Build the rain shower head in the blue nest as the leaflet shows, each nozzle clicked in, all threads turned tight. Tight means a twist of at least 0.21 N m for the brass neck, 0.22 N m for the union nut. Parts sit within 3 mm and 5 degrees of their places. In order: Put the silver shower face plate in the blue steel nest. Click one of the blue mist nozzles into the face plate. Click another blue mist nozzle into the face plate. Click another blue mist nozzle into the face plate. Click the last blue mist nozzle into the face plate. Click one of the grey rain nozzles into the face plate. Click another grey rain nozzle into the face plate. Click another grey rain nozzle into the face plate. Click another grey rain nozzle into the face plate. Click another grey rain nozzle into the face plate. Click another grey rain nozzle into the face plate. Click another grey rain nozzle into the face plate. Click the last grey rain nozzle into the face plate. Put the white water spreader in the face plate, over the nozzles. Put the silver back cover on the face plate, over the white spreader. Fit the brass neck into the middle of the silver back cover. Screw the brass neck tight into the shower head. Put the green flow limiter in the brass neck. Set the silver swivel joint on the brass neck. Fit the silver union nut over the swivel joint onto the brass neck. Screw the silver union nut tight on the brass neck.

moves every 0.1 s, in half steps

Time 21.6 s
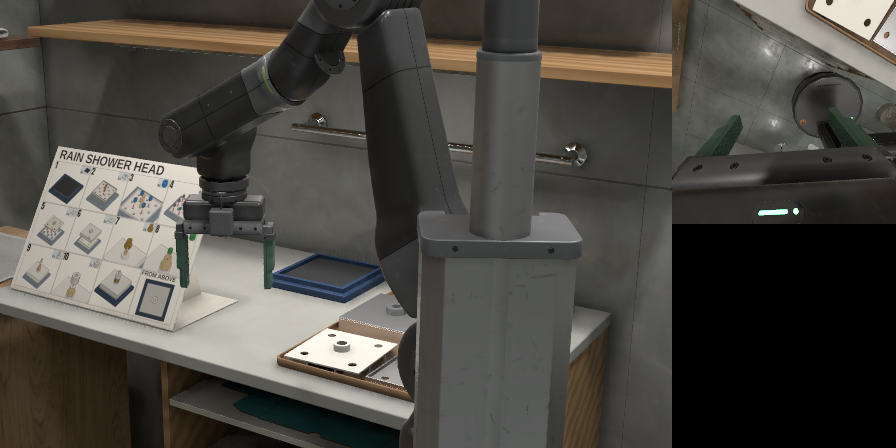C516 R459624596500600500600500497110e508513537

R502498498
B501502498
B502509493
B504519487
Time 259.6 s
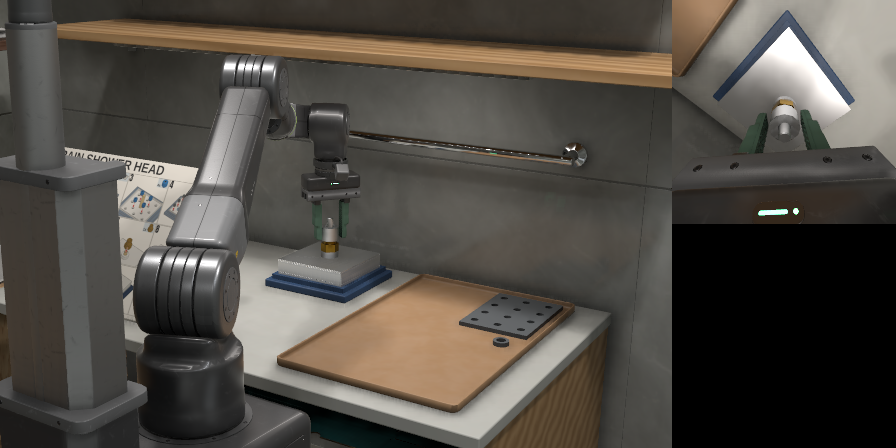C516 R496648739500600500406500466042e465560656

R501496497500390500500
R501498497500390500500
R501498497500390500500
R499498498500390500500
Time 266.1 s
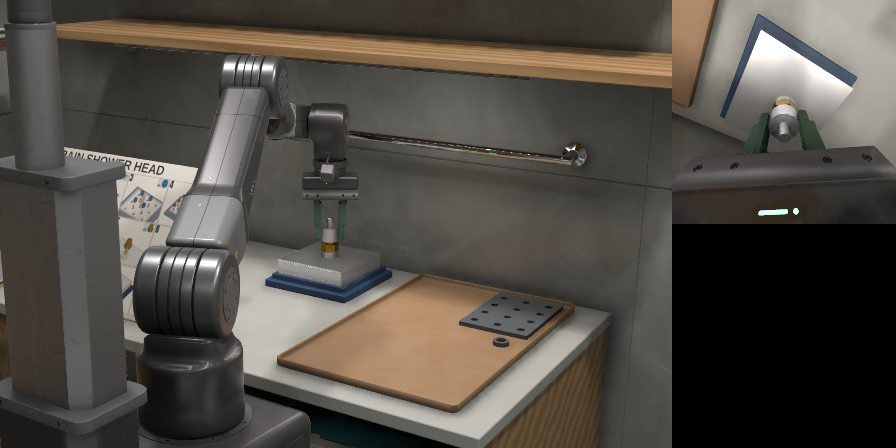C516 R496648739500600500400500497035e465560656

hold
hold
R501500497500498500510
R501500497500498500507
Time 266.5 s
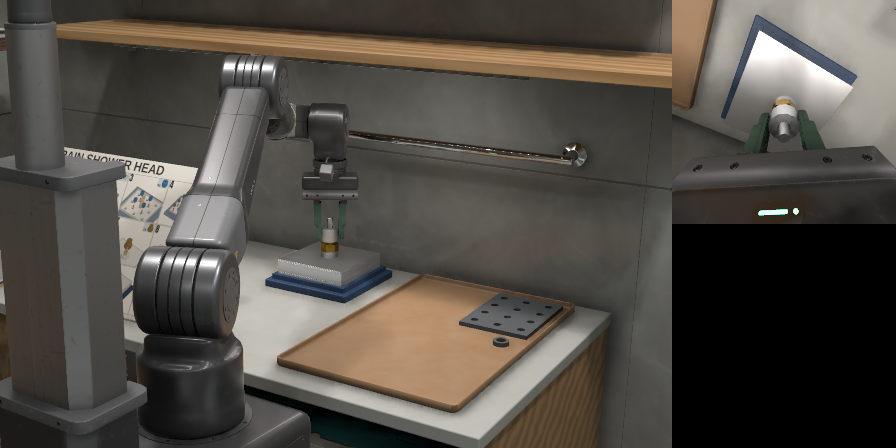C516 R496648739500600500400500499035e465560656

hold
hold
R501496497500476500500
R501496497500436500500
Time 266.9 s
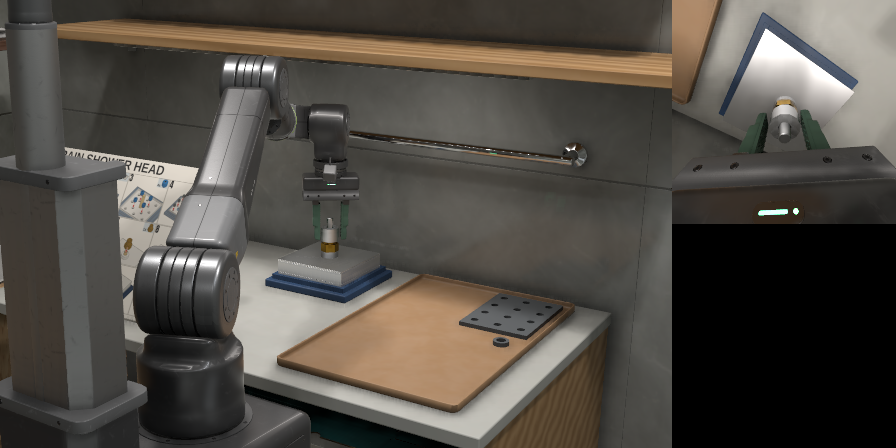C516 R496648739500600500400500492042e465560657

R499498498500408500500
R498498496500400500500
R500498496500398500500
R501496497500398500500
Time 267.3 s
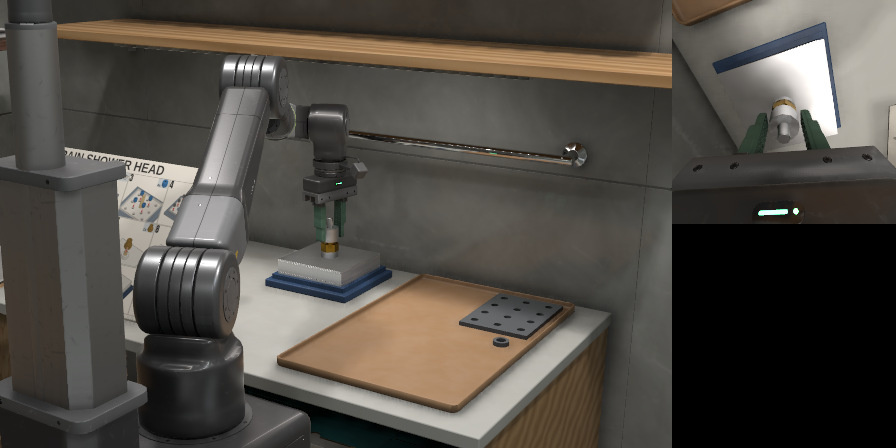C516 R496648739500600500437500422042e465560657

R501496497500398500500
R499498498500398500500
R501498497500398500500
R501498497500398500500
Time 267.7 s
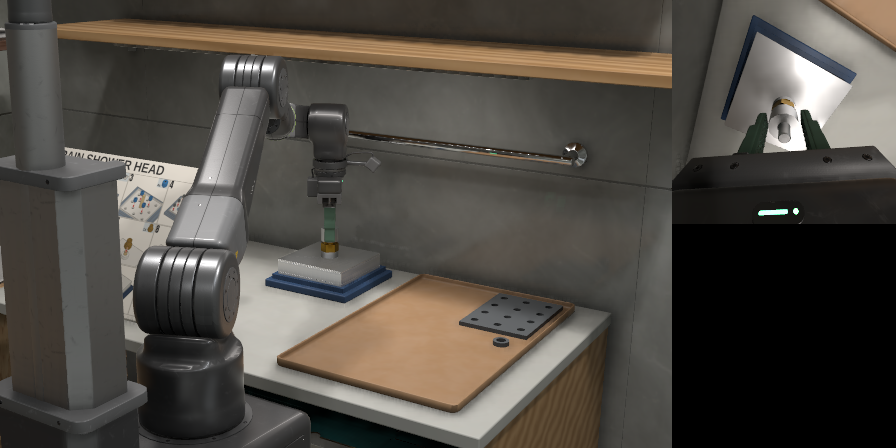C516 R496648739500600500499500400042e465560657

R501498497500398500500
R501498497500398500500
R501498497500398500500
R501498497498398501500
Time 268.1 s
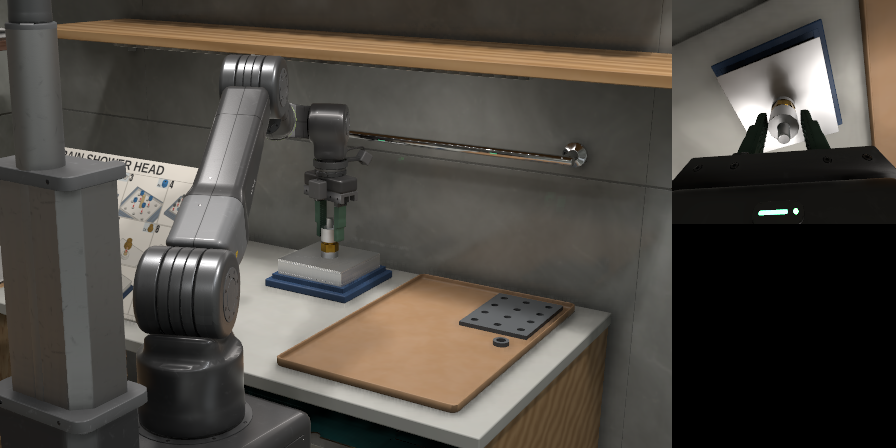C516 R496648739500600500568500427042e465560656

R498498496498398501500
R499498498500398500500
R501496497502398499500
R501498497500398500500
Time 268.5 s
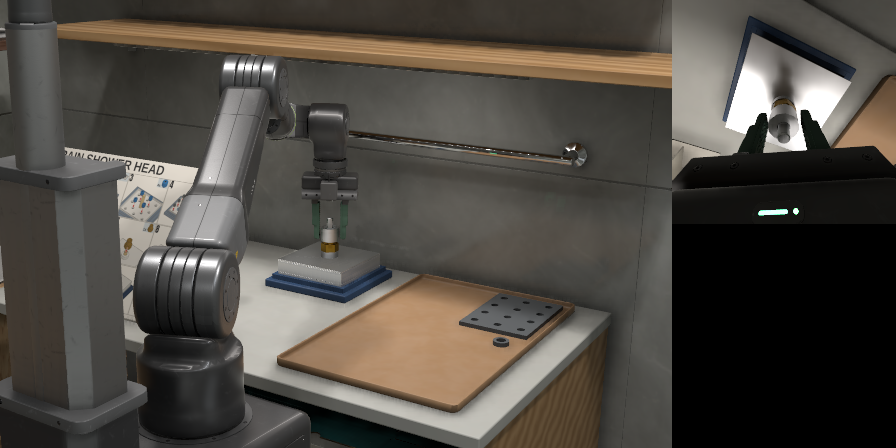C516 R496648739500600500600500494042e465560657

R500498496500398500500
R501498497500398500500
R501496497500398500500
R501498497500398500500
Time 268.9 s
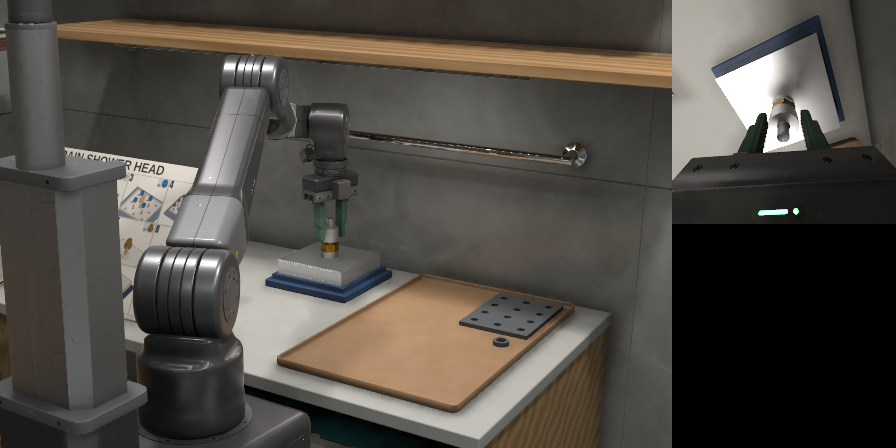C516 R496648739500600500570500571042e465560657

R499498498500420500500
R499498498500460500500
hold
hold
R501498497500502500460
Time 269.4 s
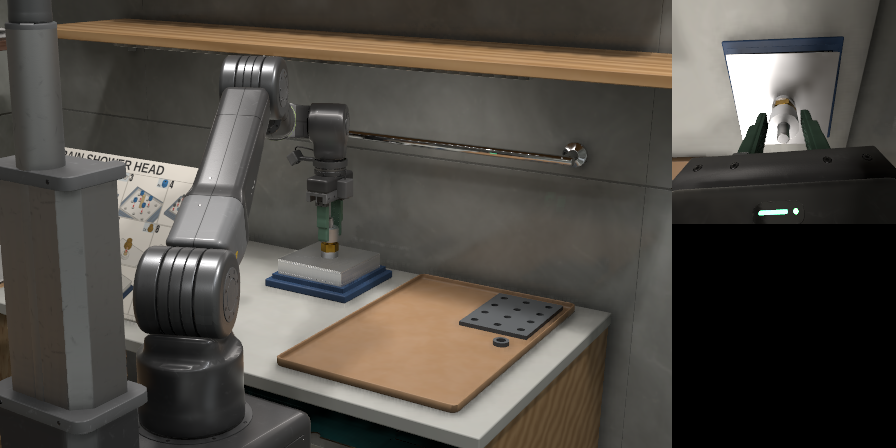C516 R496648740500600500548500588042e465560657

hold
hold
hold
hold
hold
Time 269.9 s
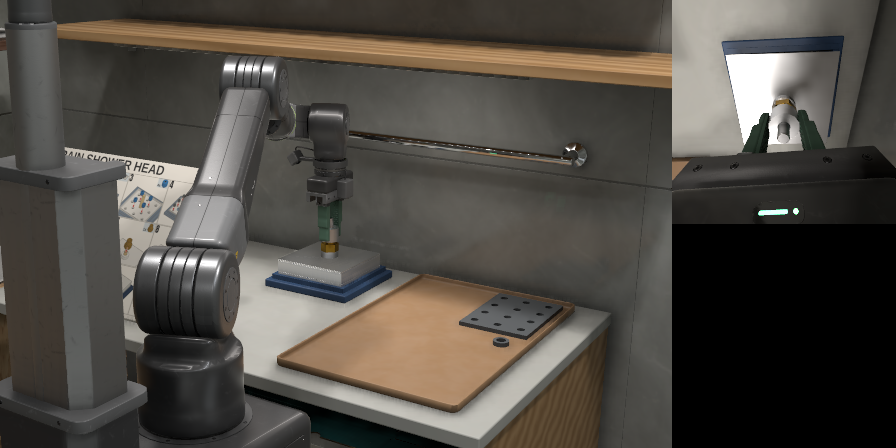C516 R496648739500600499549501587035e465560657

R501498497502522499500
R501500497502562499500
R501500497502592499500
R501500497502602499500
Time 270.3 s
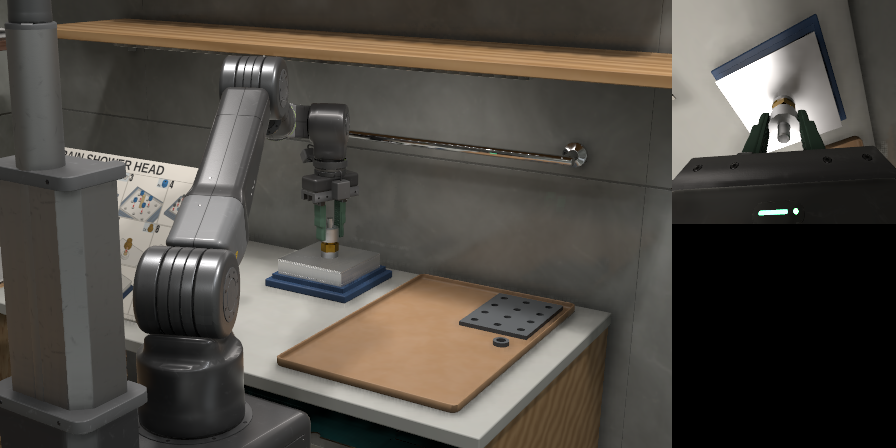C516 R496648739500600499584500554035e465560657

R501500497502602499500
R501500497502602499500
R501500497500602500500
R501500497500602500500
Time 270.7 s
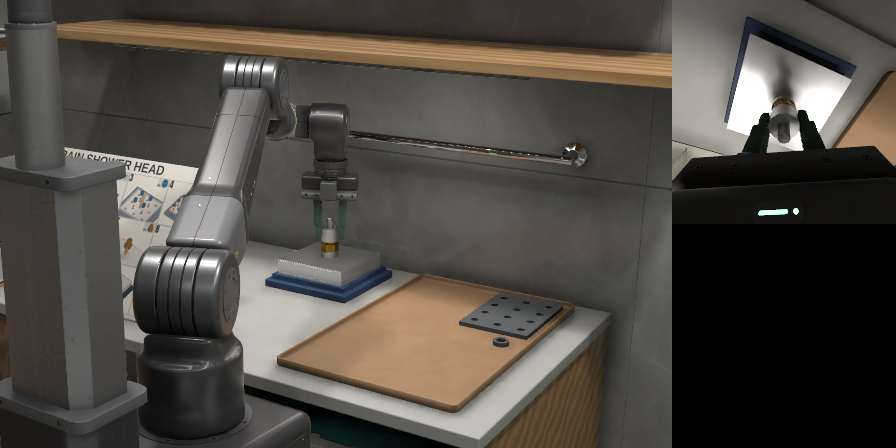C516 R496648739500600500598500481035e465560657

R501500497500602500500
R501500497500602500500
R501500497500602500500
R501500497500602500500
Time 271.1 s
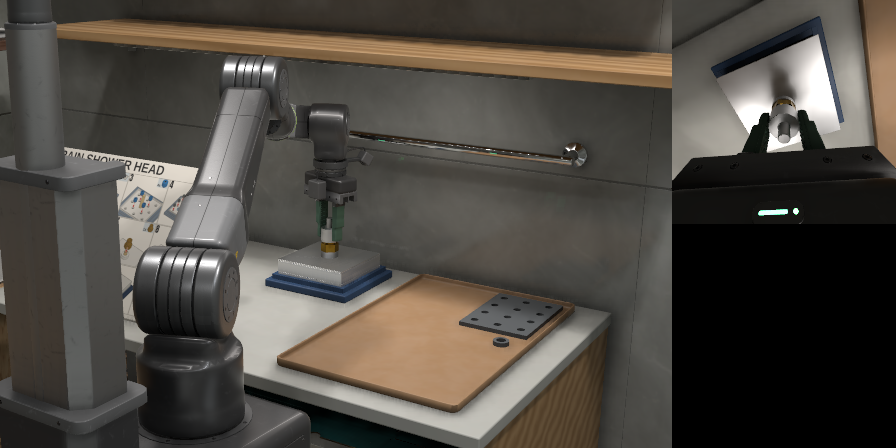C516 R496648739500600500566500425035e466560657

R501500497499604498500
R501500497499604498500
R501500497500602500500
R501500497500602500500
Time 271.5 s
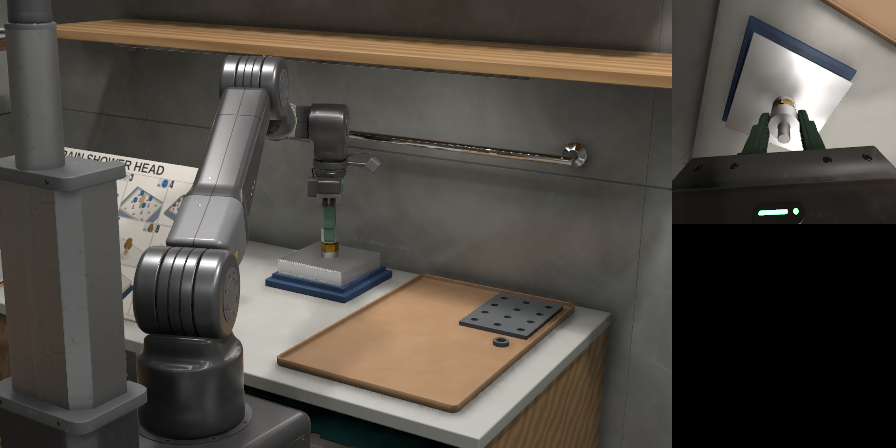C516 R496648740500600500486500401035e466560657

R501500497500602500500
R501500497500602500500
R501500497500602500500
R500500496500602500500
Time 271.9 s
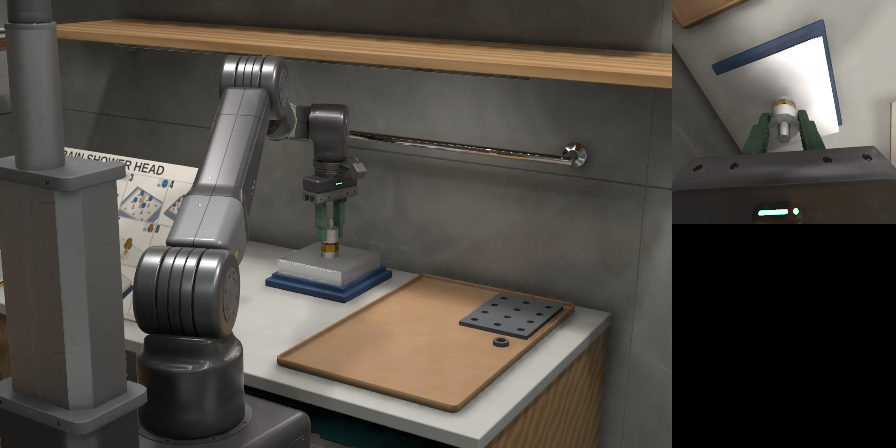C516 R496648740500600500421500438035e465560657

R500500496500602500500
R500500496500604500500
R500500496500580500500
R500500496500540500500
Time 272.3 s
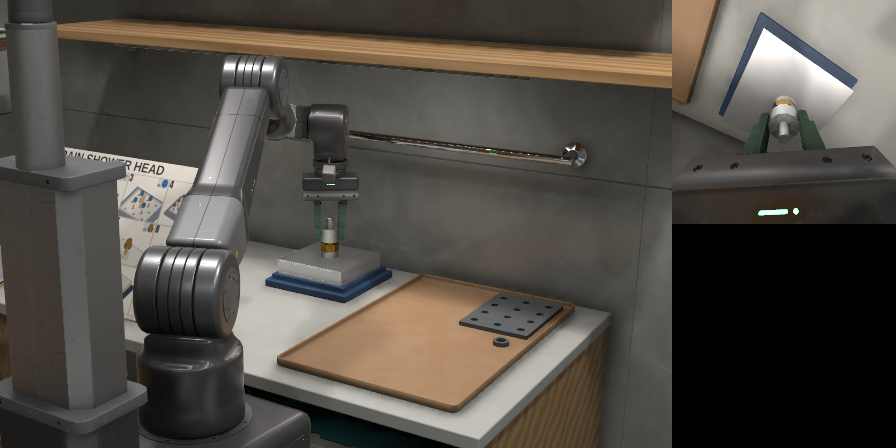C516 R496648740500600500400500496035e465560657

hold
hold
R500500496500500500510
R500500496500500500507
hold
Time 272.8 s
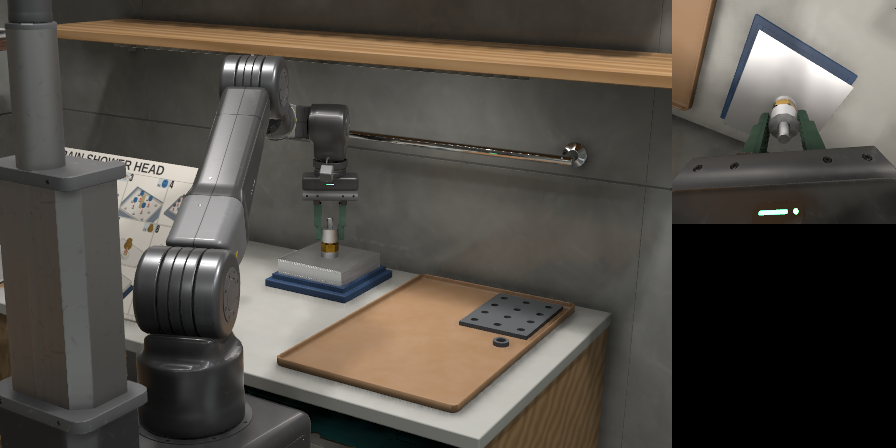C516 R496648740500600500400500499035e465560657

hold
R501498497500492500500
R502496499500460500500
R501496497500426500500
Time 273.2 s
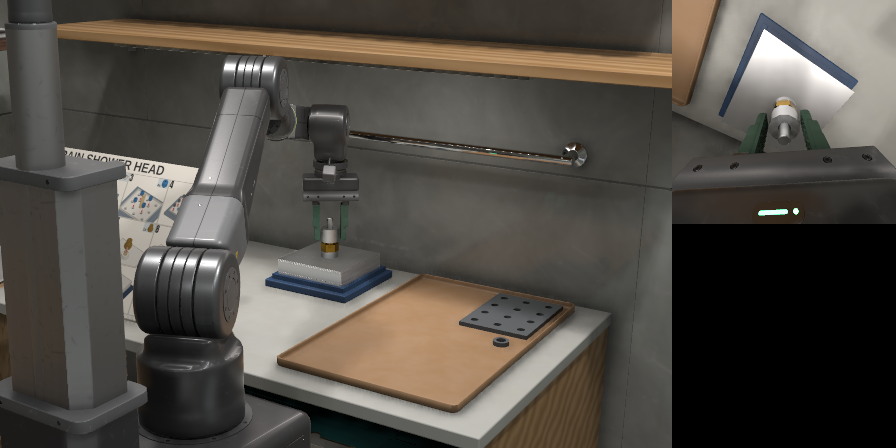C516 R496649739500600500401500487042e465560657

R501498497500410500500
R499496498500406500500
R499496498500406500500
R501496497500406500500
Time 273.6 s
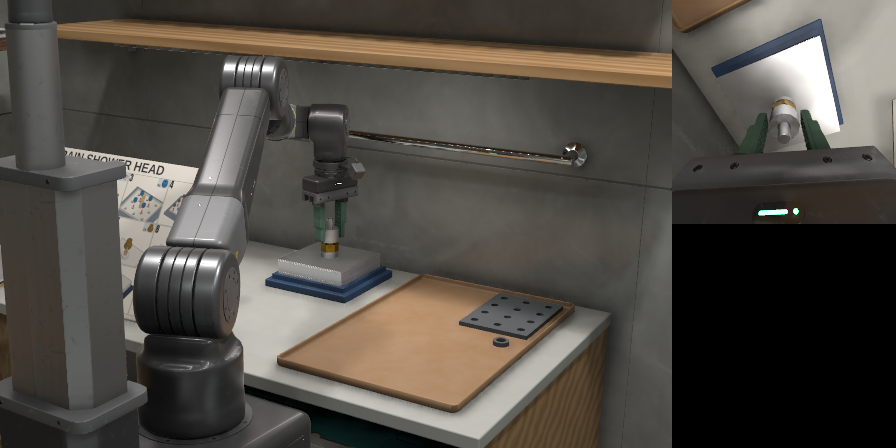C516 R496648739500600500432500427042e465560657

R501498497500406500500
R501498497500408500500
R500498496500408500500
R500498496500406500500
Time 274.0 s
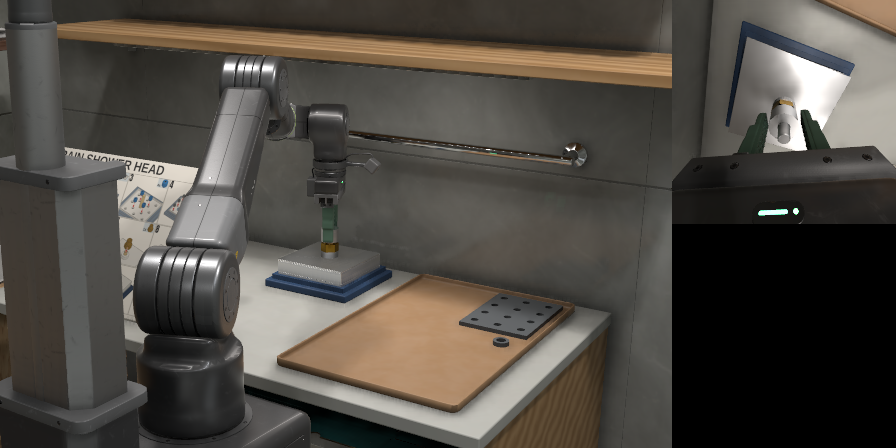C516 R496648739501600500494500400042e465560657

R501498497500406500500
R499498498500414500500
R499498498500446500500
R501498497500480500500
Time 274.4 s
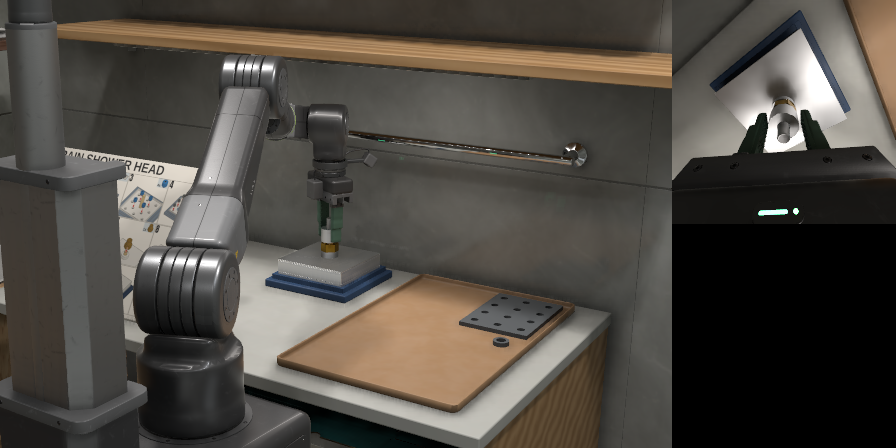C516 R496648739501600500550500413042e465560656

hold
R501498497500500500460
hold
hold
hold
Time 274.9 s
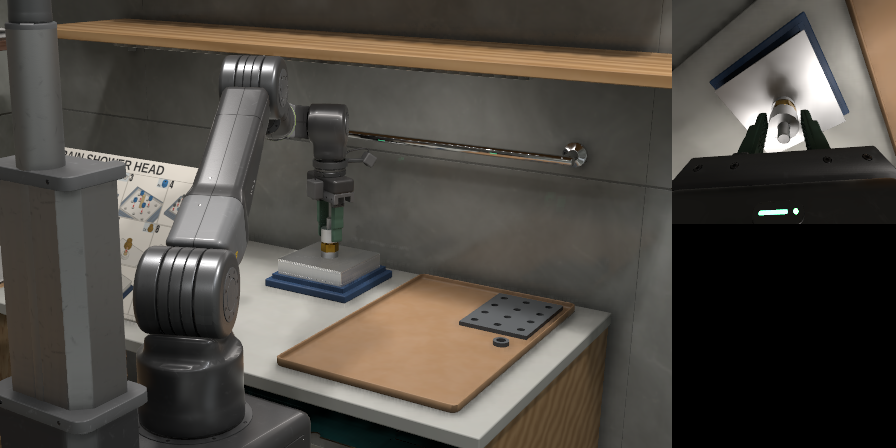C516 R496648739501600500551499414041e465560657

hold
hold
R501498497501508502500
R501500497501540502500
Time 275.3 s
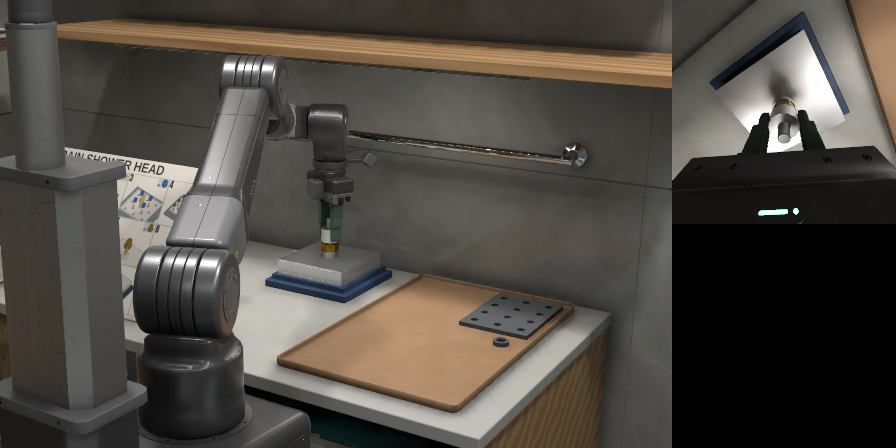C516 R496648740501600500551499414035e465560657

R500500496500576500500
R500502496500596500500
R500502496500596500500
R501500497500582500500
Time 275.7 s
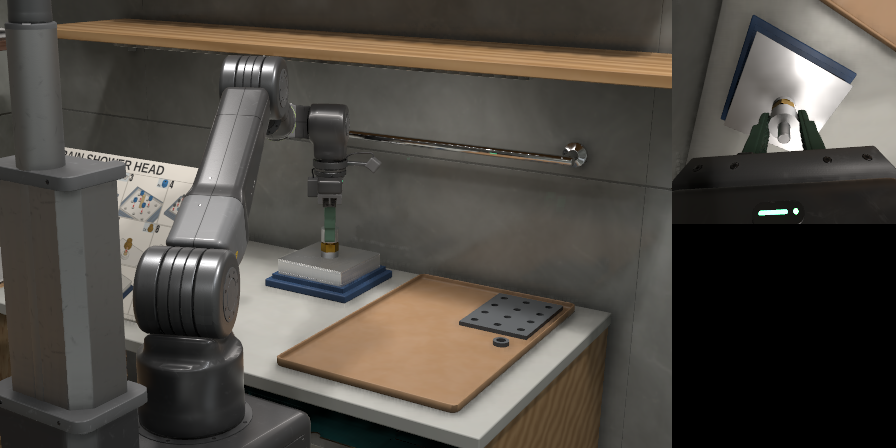C516 R496648739500600500490500400035e465560657

R501500497500564500500
R501500497500556500500
R501500497500550500500
R501500497500532500500
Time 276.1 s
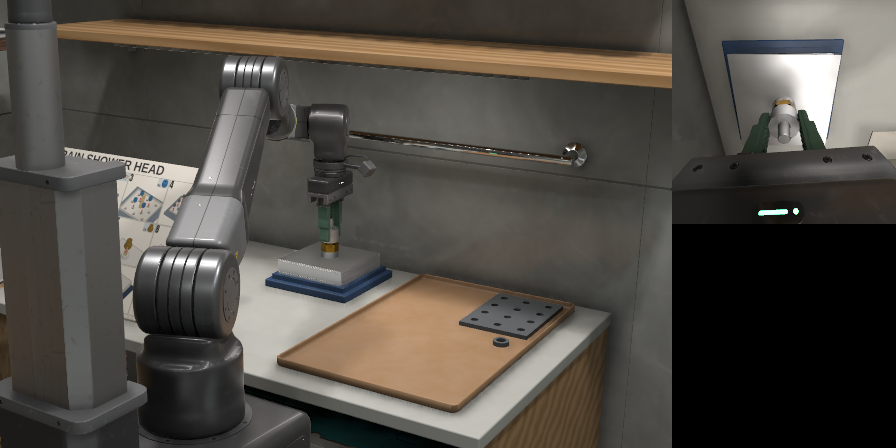C516 R496648739500600500450500413035e465560657

hold
hold
R501500497500502500510
R501500497500502500507
hold
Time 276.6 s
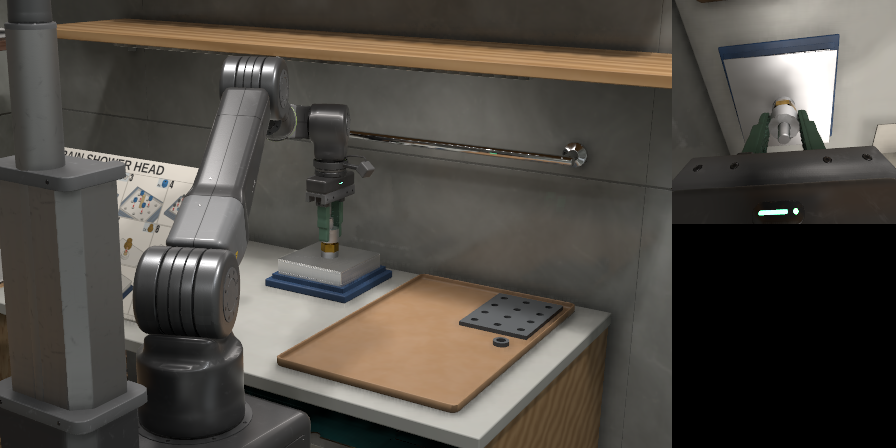C516 R496648739500600499446500416035e466560657

hold
R499498498502496499500
R498496496502460499500
R498496496500420500500
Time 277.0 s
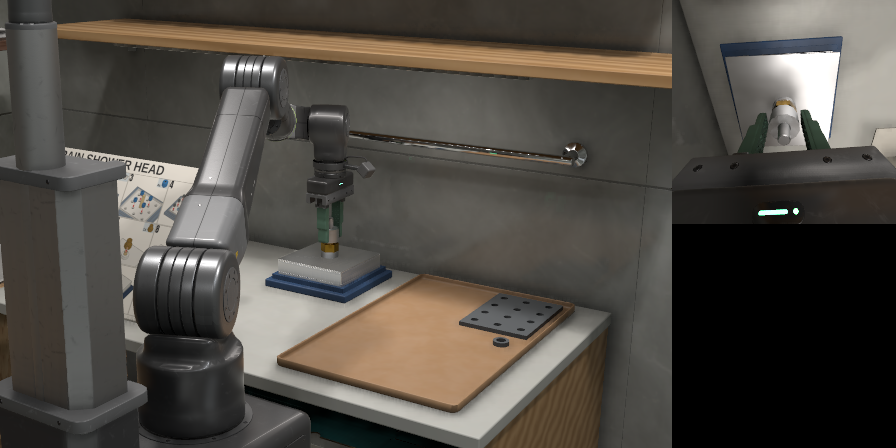C516 R496649739500600500450500413042e465560657

R501498497500402500500
R501500497500400500500
R501498497500400500500
R501498497500400500500
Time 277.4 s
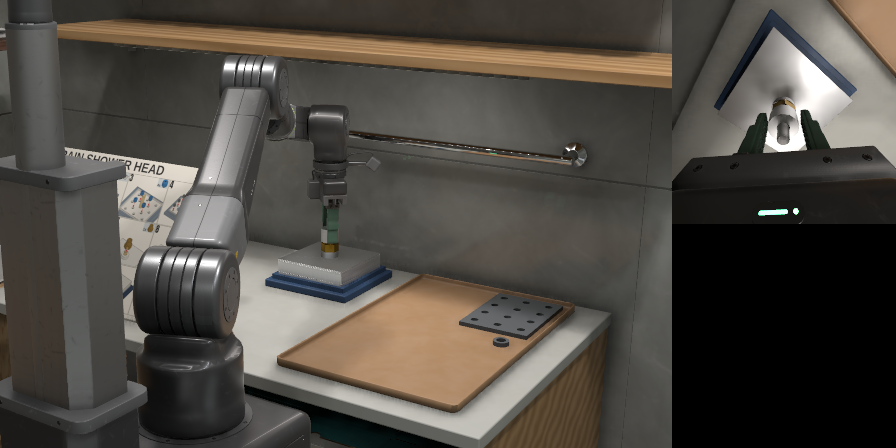C516 R496649739500600500528500404042e465560657

R501498497500400500500
R501496497500406500540
R499484498500440500540
R498472496500478500540
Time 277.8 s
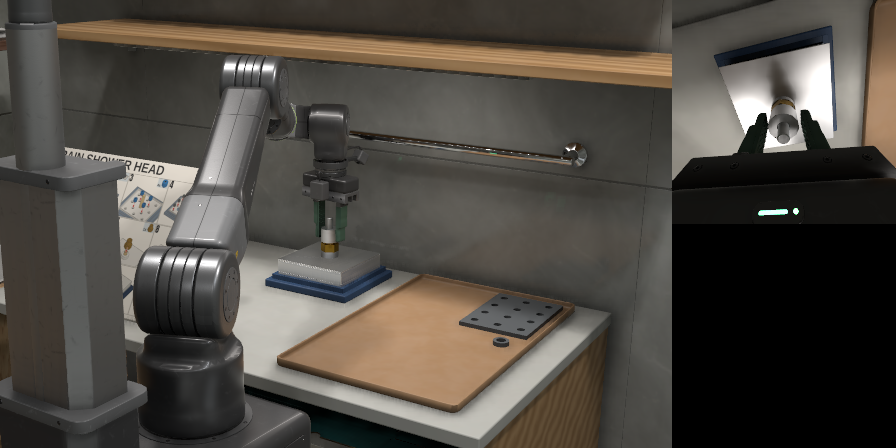C516 R496648740500600500579500439042e465559656

R500456496500498500540
R499448492500500500540
R488450477500500500540
R474458459500500500529
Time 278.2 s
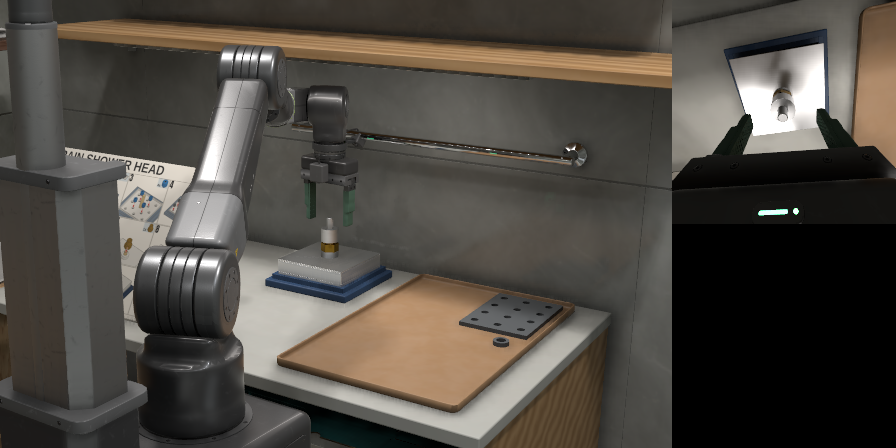C516 R495638738500600500580500440082e464554653

R465468443
R465478439
R472486451
R481492467
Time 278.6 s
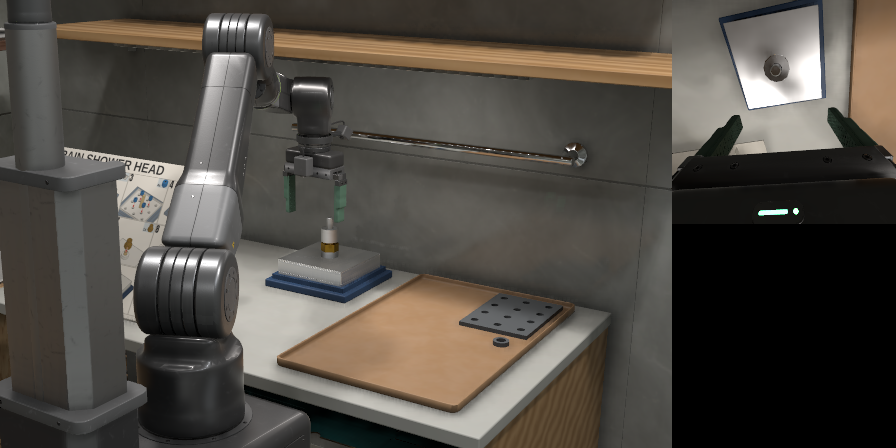C516 R488633726500600500580500440110e460542644

R490496482
hold
hold
hold
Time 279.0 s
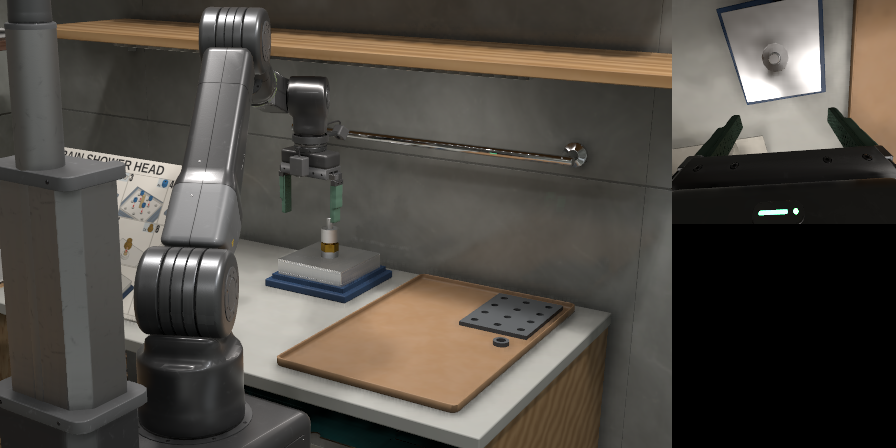C516 R486633725500600500580500440110e460540642

hold
hold
hold
hold
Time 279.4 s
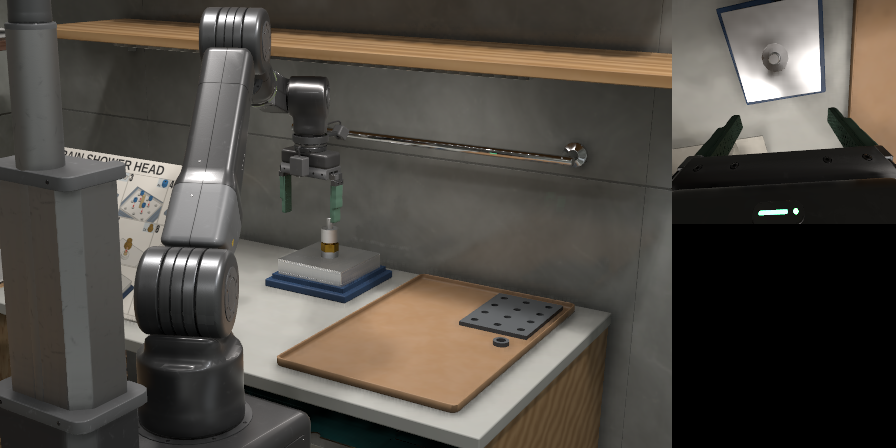C516 R486633725500600500580500440110e460540642

hold
hold
hold
hold
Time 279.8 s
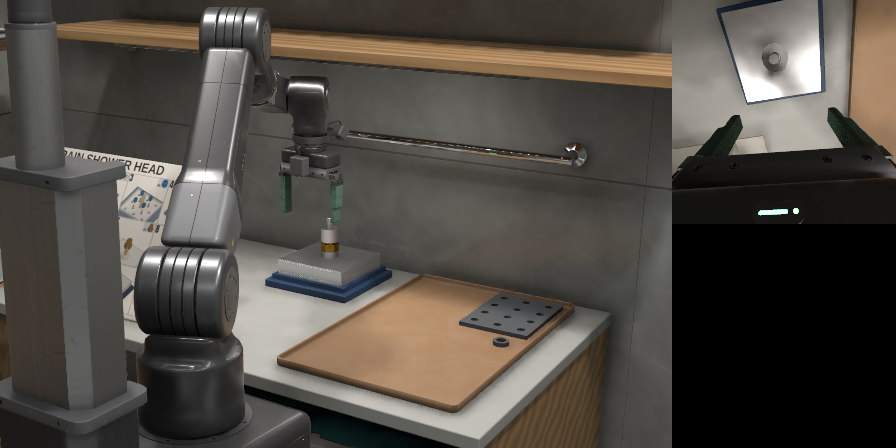C516 R486633725500600500580500440110e460540642

done
